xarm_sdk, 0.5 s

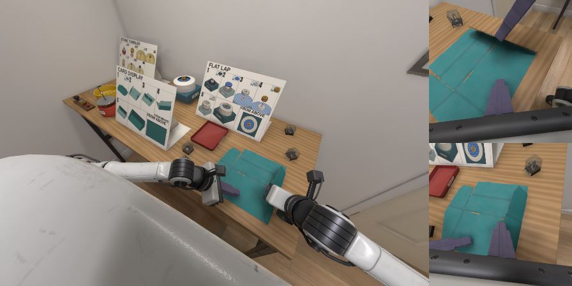R 417 -33 863, 53 30 -80, 11 -95 -29, 0. L 366 73 818, 39 -53 -75, -81 -58 -1, 0. Base. Head 29 49. Camera 137 38 1357, 57 32 -75, 49 -87 0
right.set_servo_cartesian([416.5, -32.6, 862.9, -160.1, -32.2, -4.6])
right.set_gripper_position(0)
left.set_servo_cartesian([366.2, 72.7, 818.4, -179.5, -41.2, -54.7])
left.set_gripper_position(0)
base.move(0.0, 0.0, 0.0)
head.move(29.2, 48.9)

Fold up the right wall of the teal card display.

right.set_servo_cartesian([397.0, -14.5, 864.1, -168.3, -37.7, 19.0])
right.set_gripper_position(1)
left.set_servo_cartesian([366.0, 76.9, 829.7, -180.0, -39.5, -52.9])
base.move(-0.1, -0.1, 0.0)
